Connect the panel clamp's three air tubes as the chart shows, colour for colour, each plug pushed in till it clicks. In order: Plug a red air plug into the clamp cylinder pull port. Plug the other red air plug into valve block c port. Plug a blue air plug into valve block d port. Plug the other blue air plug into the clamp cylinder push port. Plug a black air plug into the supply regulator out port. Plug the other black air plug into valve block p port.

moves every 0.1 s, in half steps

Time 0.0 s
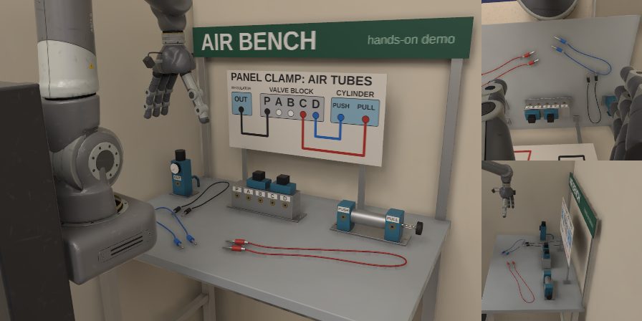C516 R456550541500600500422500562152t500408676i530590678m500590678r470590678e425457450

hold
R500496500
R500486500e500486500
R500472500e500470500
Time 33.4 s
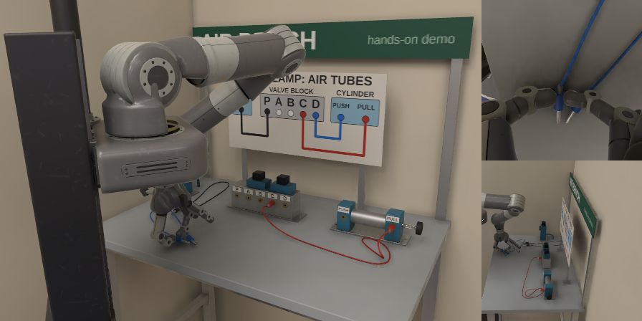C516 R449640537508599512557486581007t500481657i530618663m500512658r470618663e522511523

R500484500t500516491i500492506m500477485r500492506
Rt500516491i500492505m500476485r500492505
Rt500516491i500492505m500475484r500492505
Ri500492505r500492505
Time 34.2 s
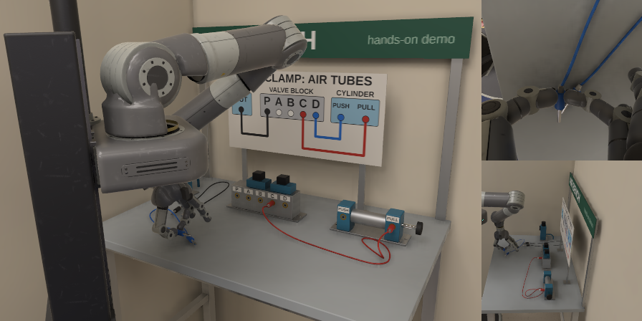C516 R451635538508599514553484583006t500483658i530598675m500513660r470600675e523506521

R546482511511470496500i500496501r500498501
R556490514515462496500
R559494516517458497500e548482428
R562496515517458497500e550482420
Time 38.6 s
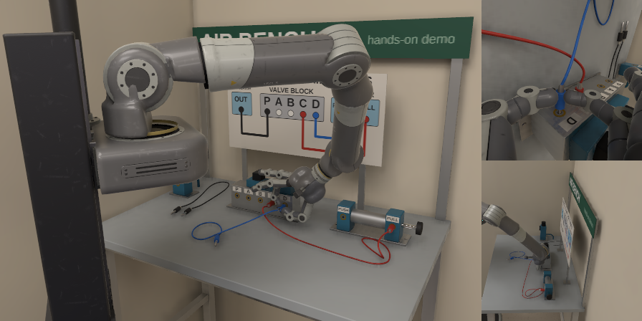C516 R526632567439571536440429538006t500483657i530594676m500513660r470626655e548513475

R515498523511512492500
R514498522512512490500
R513498520512512493500
R510498516509508495500
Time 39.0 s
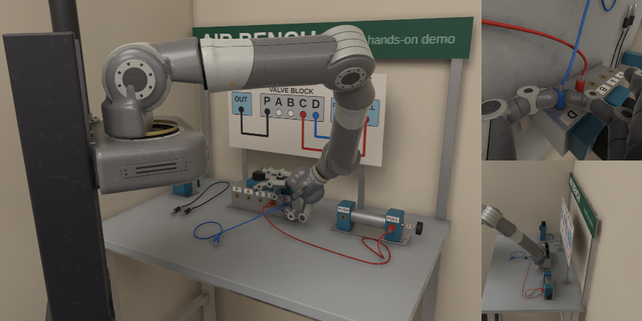C516 R527632569446570546440429538006t500483657i530594676m500513660r470626655e549514469

hold
hold
R505498507501500498500t500512492m500480487
R501500503t500504498m500492497
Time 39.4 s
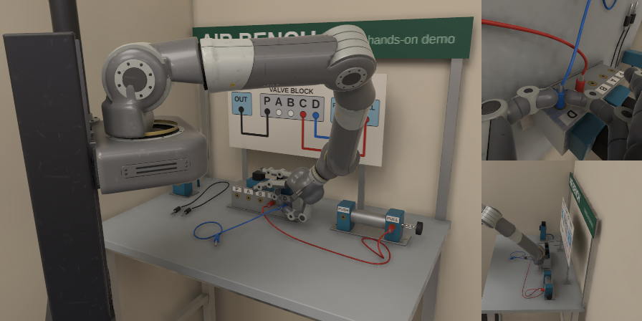C516 R527632569447571547440430538006t500483657i530594676m500513660r470626655e549514468

R500500500500500500500t500499500m500501500
R498500499t500498500m500502500
Rt500496500m500504500
R495500496t500495500m500504500
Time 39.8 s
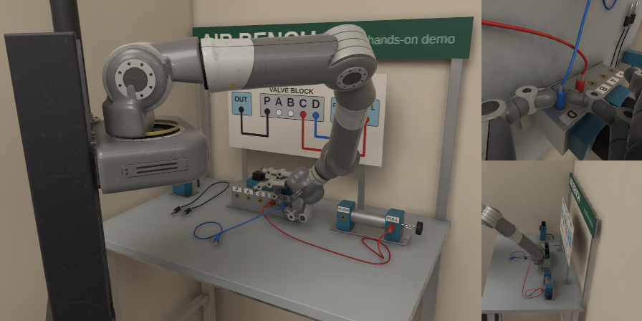C516 R527632569447570547440430538011t500480658i530594676m500515660r470626655e549514468

R496492485t500488500i500513493m500513500r500499501
R498484472499504497500t500492500i500517491m500510499
R492478461495516496500t500495500i500522488
R481478457494526495500i500515491m500502500r500499501
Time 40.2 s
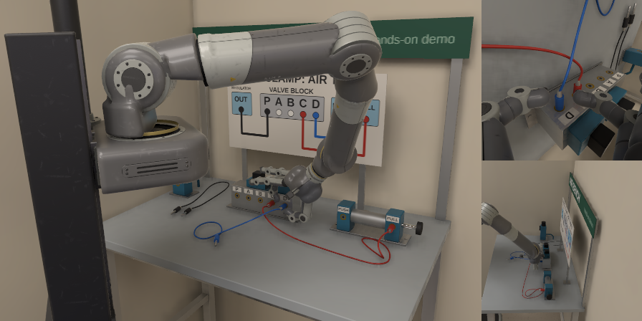C516 R526628562453573550442432544030t500472657i530615665m500525660r470625656e549508462

R472482462491534491500i500512491
R465488467489542490500i500507494
R462492477487546489500i500505496
R462494482486546491500i500505496
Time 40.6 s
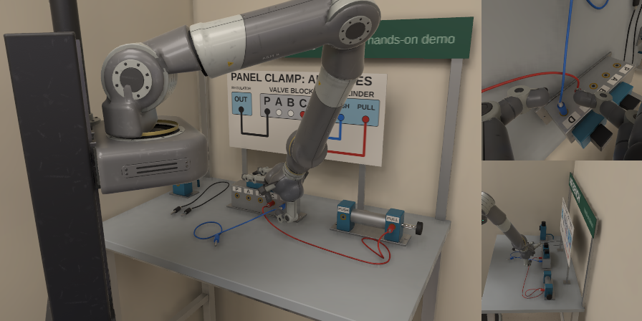C516 R518626556475580555455440567030t500472657i530622660m500526660r470625657e547493459

R462496486486546493500i500503497
R463498489485546495500e482460556
R464496491487546496500i500503497e482470560
R465496490486546497500e479474566
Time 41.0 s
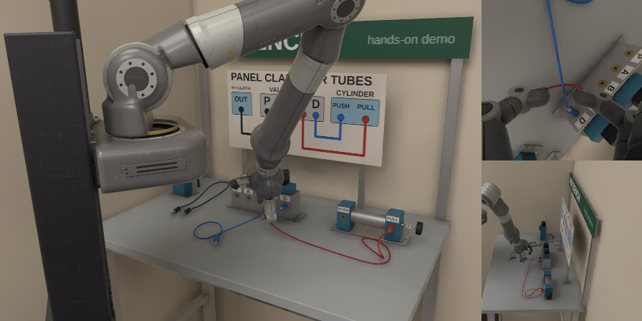C516 R511625553497586551482449584030t500472657i530621660m500526660r470625657e543484470

R464496491486548497500e477480569
R463496493485548499500e477486571
R462496495486546502500i500504496
R464494496486546502500
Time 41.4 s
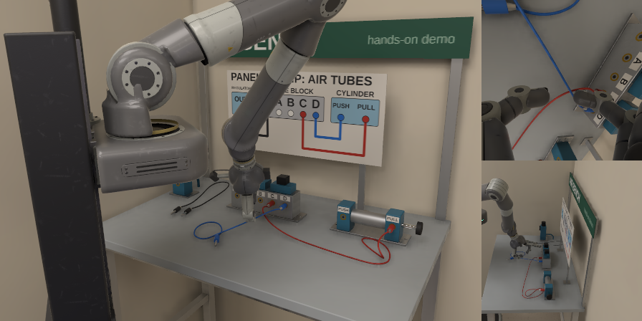C516 R503624551513591539515459590030t500472657i530622660m500526660r470625657e538481484

R465496494488548503500
R464496496488548505500i500503497e471496559
R464498496489548508500e472500553
R465500494489550508500e473500551
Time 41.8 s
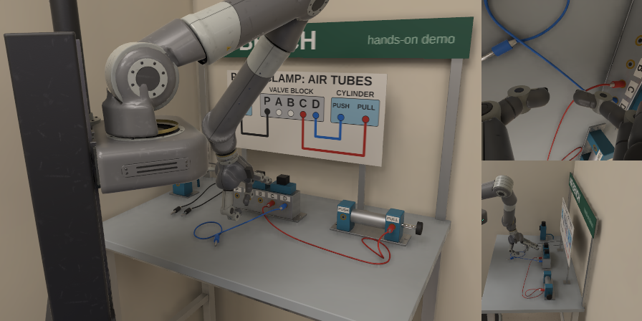C516 R496624548520595525550468581030t500472657i530621660m500526660r470625657e532479496

R465500494491548509500e474500543
R467502495491548509500i500503497e477502538
R470504492494550508500e482504531
R469504490496550509500e487506527
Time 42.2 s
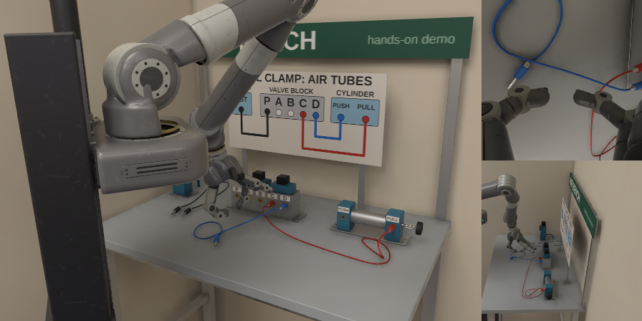C516 R489624546521597512579476557030t500472657i530620661m500526660r470625657e527480505

R469506490495548511500i500503497e493508519
R470508488497548512500e496510513
R471510486499550511500e497512512
R471512486499548511500i500503497e500516509
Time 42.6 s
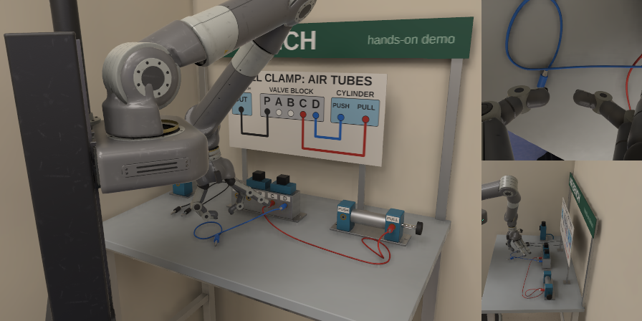C516 R482626543516599503596484523030t500472657i530619662m500526660r470625657e526482508

R475518488500542509500e505520507
R480520490499534506500i500503497e505522507
R487522494500522504500i500503497
R491522496501512503500
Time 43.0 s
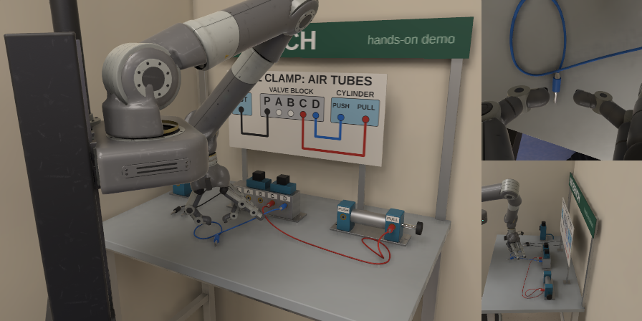C516 R478631541511599500599489500030t500472657i530616664m500526660r470625657e527487510

R495514496501506503500
hold
Ri500506495
hold
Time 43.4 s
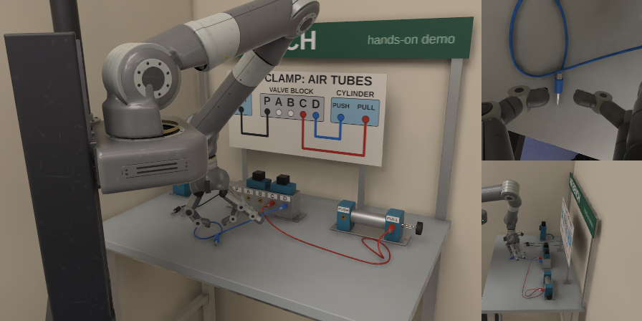C516 R478632541510599500599490498030t500472657i530616664m500526660r470625657e527489510

R502502501t500504500i500509492m500496500
R503514499500502500500t500505500m500495500
R504528497500504500500m500495500
R503536499t500503500m500495500
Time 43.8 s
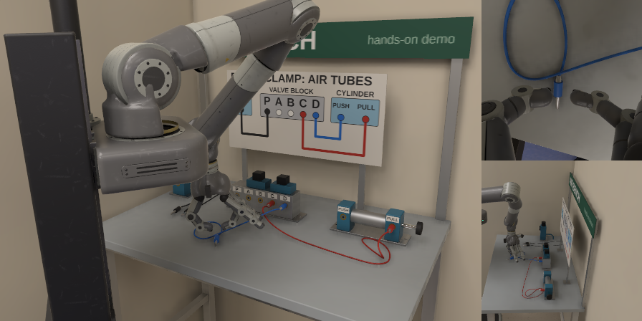C516 R479636540510599500599490497021t500476657i530620661m500521660r470625657e528491511

R500536500t500503500m500495500e507538508
R500534500m500495500
R500528500t500503500m500495500
R500516500t500504500m500495500
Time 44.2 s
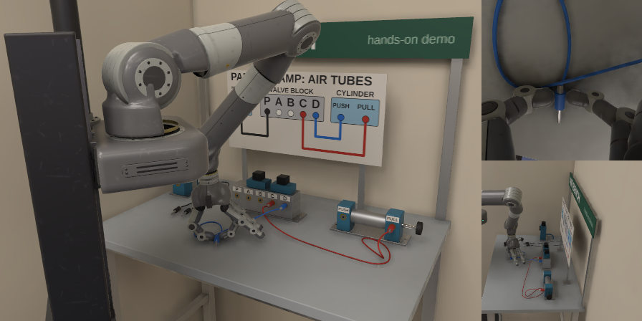C516 R478643541510599500599490497012t500479657i530620661m500515660r470625657e529499513

Rt500504500m500495500
Rt500504501m500500499
Rt500502499i500504496m500494497r500499501
Rt500509496i500501499m500484491r500495504
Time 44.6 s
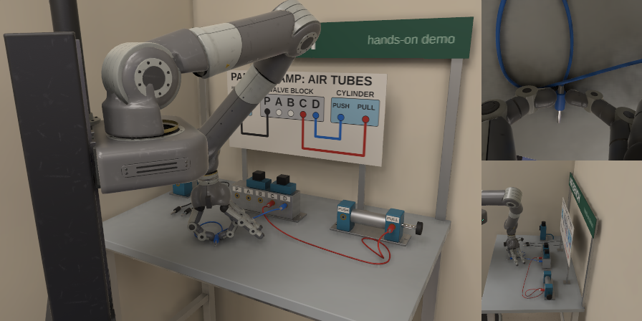C516 R478643541510600500599490497009t500481657i530620661m500514660r470625657e529499513

R503502499t500514491i500497502m500475484r500493506
R503492499t500516491i500494505m500474483r500493506
R503482499i500494505r500492506
R501476498t500516491i500496503r500492506
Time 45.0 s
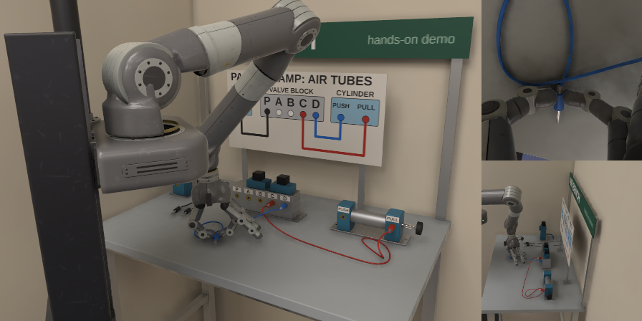C516 R479641540510599500599490497006t500482657i530612667m500511659r470615665e529497512

R498476499i500496502r500492506
R500484500i500497502m500475483r500492505
Ri500498502r500492505
Ri500495503r500493504
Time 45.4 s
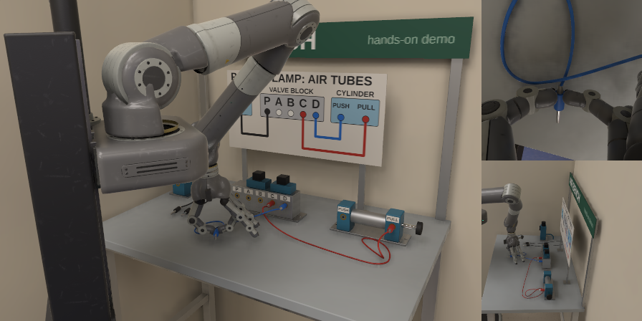C516 R479638540511599500599489497006t500482657i530609669m500511659r470606671e528494512

Ri500497502r500493504
R500498500i500499500r500494503
R507486499501494498500e502490492
R515472496499486497500r500496502e504474482
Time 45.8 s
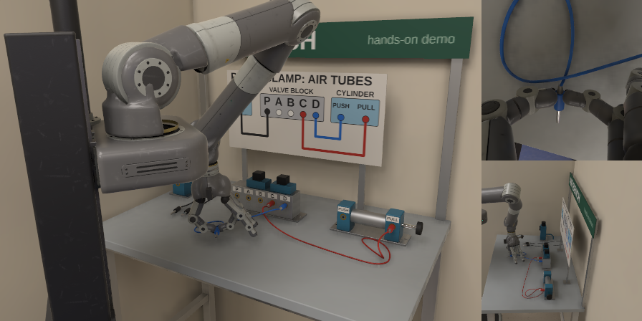C516 R480636540511599500599489500006t500482657i530602674m500511659r470599674e528493511

R529470492499474497500
R542474492500464496500i500506496r500496501
R550478489501456494500
R555482487501452494500e516474454
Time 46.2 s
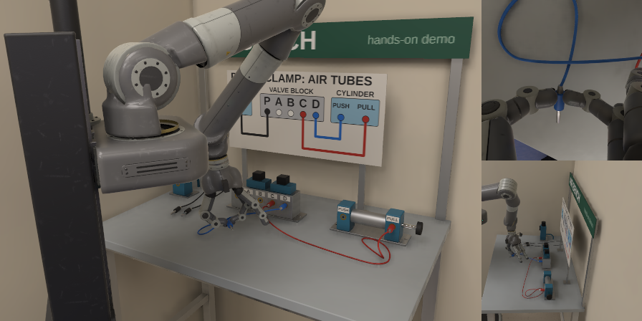C516 R489630538515599504594485529006t500482657i530602674m500511659r470595676e530485504

R556486485501450494500e521478448
R558488486503448495500
R557490488503450495500
R559492489503450495500
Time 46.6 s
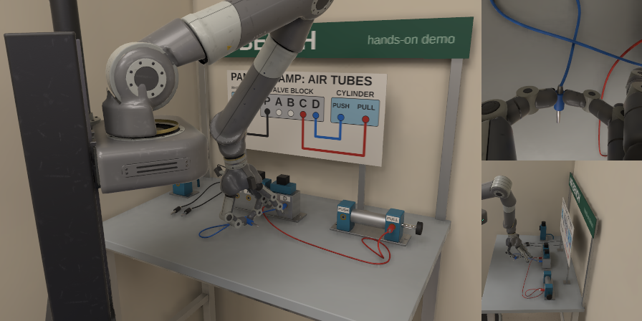C516 R502628536516598512575480563006t500482657i530602674m500511659r470595676e534479493

R561492490502450496500e511476445
R563494489502450496500
R563496489502448496500
R563498490499448497500
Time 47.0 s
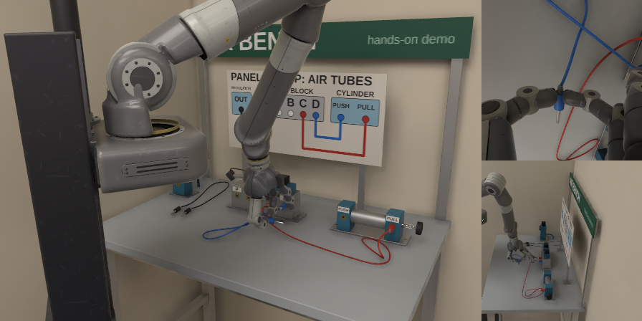C516 R516627533512598518544478587006t500482657i530602674m500511659r470595676e535473482

R563498493499450497500e488472483
R562500492499450497500
R561504490498448499500
R557504492500448500500
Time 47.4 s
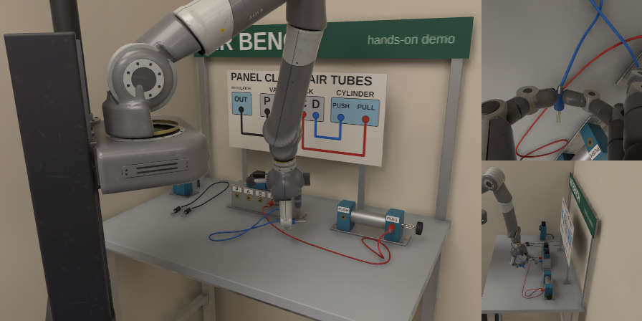C516 R529627532505598521506479598006t500482657i530602674m500511659r470595676e531468483

R554504495500448500500
R553506492497448501500
R552506494497448501500
R547508494497448501500
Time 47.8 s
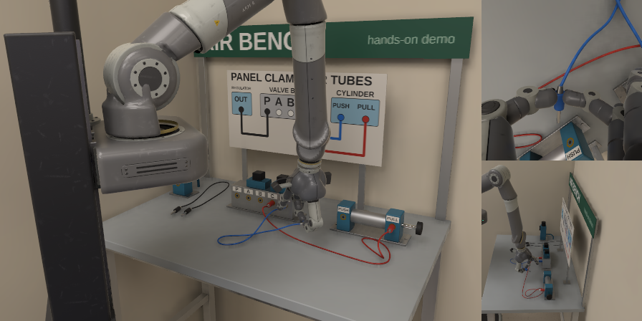C516 R541629531496598521466479592006t500482657i530602674m500511659r470595676e525466494

R546510491496448500500
R548510492496448500500e496524536
R548510497495448502500
R548508501496450500500
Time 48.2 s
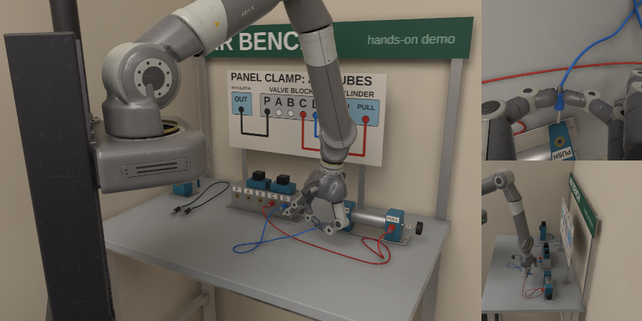C516 R551631529488598514432481571006t500482657i530602674m500511659r470595676e525471501

R547508505496456498500
R540506509496466498500
R531504515498478499500
R524502519498488499500
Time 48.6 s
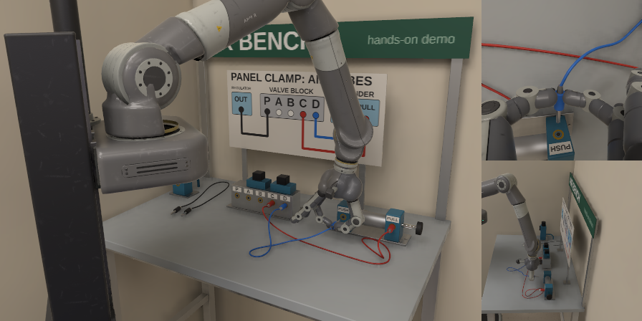C516 R559632532486599509418483554006t500482657i530602674m500511659r470595676e526477504

R513502511500494500500
R505500504
hold
hold
